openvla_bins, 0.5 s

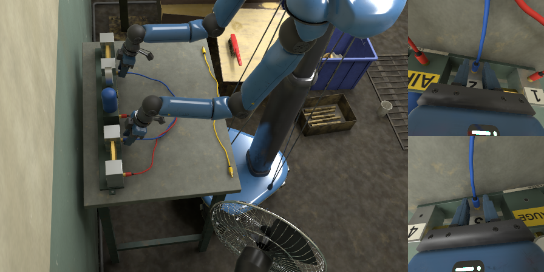R -359 -284 1805, -41 54 74, 16 84 -53, 32. L -300 9 1621, -52 53 67, 16 83 -53, 32. Base. Camera 1439, 11 -55 -83

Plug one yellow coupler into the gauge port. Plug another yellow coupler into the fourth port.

162 106 116 127 136 141 88 165 118 111 130 120 114 87 128 128 128
